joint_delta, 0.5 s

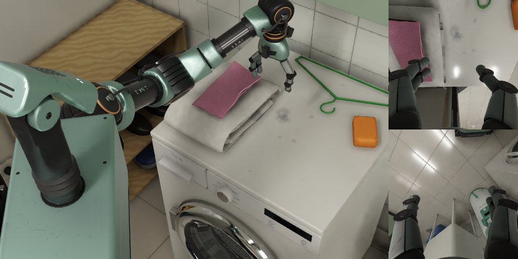R joints 26 0 86 0 -112 -90, 544 -237 53, 0 0 -100, 0 100 0, 126, tips 0 -75 146, 12 74 147, -12 74 147. L joints 39 47 69 -141 113 -66, 514 579 190, 0 0 -100, 66 -75 0, 89, tips 0 54 146, 12 -53 147, -12 -53 147. Torso joints 773. Camera 249 -523 1219, 2 68 -74, 99 -11 -7

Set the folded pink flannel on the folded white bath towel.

done
